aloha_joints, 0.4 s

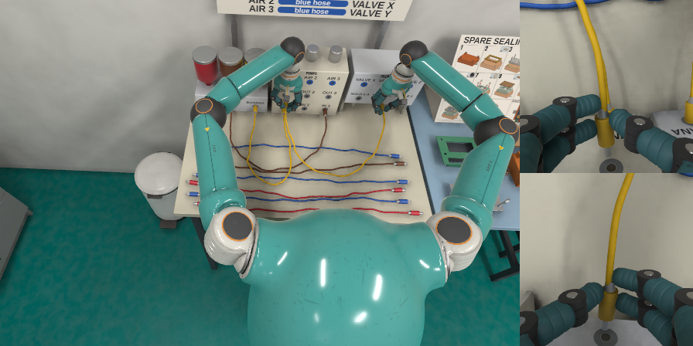R joints 104 62 -66 79 92 -96 -56, 599 -240 103, 4 0 -100, -12 99 0, 6, tips 0 -11 143, 12 12 145, -12 13 146. L joints 108 43 -64 72 88 -97 -46, 601 94 102, 4 -1 -100, 15 99 -1, 6, tips 0 11 144, 12 -12 146, -12 -14 147. Torso joints 414. Base. Camera -169 184 951, 51 -1 -86, 2 -100 2
[1.893, 0.746, -1.124, 1.256, 1.534, -1.700, -0.804, 0.05, 0.000, 0.011, 0.144, 0.012, -0.012, 0.146, -0.012, -0.014, 0.147, 1.820, 1.074, -1.148, 1.371, 1.601, -1.667, -0.976, 0.05, 0.000, -0.011, 0.143, 0.012, 0.012, 0.145, -0.012, 0.013, 0.146, 0.414, 0.000, 0.000, 0.000]

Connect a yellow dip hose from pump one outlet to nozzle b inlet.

[1.905, 0.724, -1.126, 1.187, 1.515, -1.691, -0.842, 0.00, 0.000, -0.003, 0.137, 0.012, 0.000, 0.141, -0.012, 0.000, 0.141, 1.824, 1.052, -1.146, 1.322, 1.585, -1.654, -1.053, 0.00, 0.000, 0.008, 0.133, 0.012, -0.003, 0.139, -0.012, -0.004, 0.139, 0.414, 0.000, 0.000, 0.000]
